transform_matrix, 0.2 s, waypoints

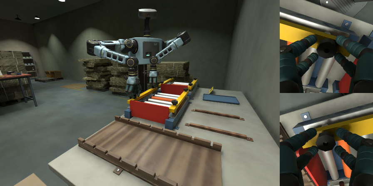R 341 -353 123, 0 1 -100, -17 99 1, 31, tips 19 -24 131, 19 24 131, -19 23 131, -19 -23 131. L 213 -65 122, 0 0 -100, -66 75 0, 31, tips 19 23 131, 19 -24 131, -19 -23 131, -19 23 131. Base. Camera 1033 -791 379, -78 55 -28, 58 81 -3
right matrix: -0.986 -0.169 -0.004 0.341 -0.169 0.986 0.009 -0.353 0.002 0.010 -1.000 0.123; gripper: 0.031; thumb: 0.019 -0.024 0.131; index: 0.019 0.024 0.131; middle: -0.019 0.023 0.131; ring: -0.019 -0.023 0.131
left matrix: -0.752 -0.659 -0.004 0.213 -0.659 0.752 -0.003 -0.065 0.005 0.001 -1.000 0.122; gripper: 0.031; thumb: 0.019 0.023 0.131; index: 0.019 -0.024 0.131; middle: -0.019 -0.023 0.131; ring: -0.019 0.023 0.131
base: 0.000 0.000 0.000

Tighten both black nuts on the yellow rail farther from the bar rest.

right index: 0.019 0.023 0.131; ring: -0.019 -0.024 0.131
left matrix: -0.297 -0.955 -0.003 0.214 -0.955 0.297 -0.003 -0.065 0.004 0.002 -1.000 0.122; gripper: 0.023; thumb: 0.019 0.018 0.131; index: 0.019 -0.018 0.131; middle: -0.019 -0.018 0.131; ring: -0.019 0.018 0.131
